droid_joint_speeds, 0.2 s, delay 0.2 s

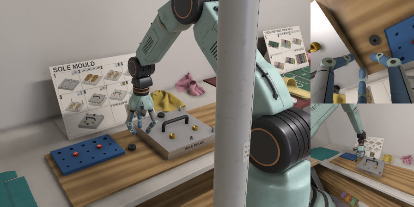R joints 0 37 95 0 40 -33, 517 0 75, 0 0 -100, 84 54 0, 42, tips 0 -29 146, 25 15 147, -25 14 146. Torso joints 280. Base. Camera -297 527 657, 73 -53 -44, -58 -82 3

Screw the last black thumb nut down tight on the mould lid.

[-0.15, -0.03, 0.14, -0.04, -0.11, -1.32, 0.71, 0.000, 0.000, 0.000, 0.000, 0.000, 0.000, 0.000, 0.000, 0.000, 0.000, 0.000, 0.000, 0.00]
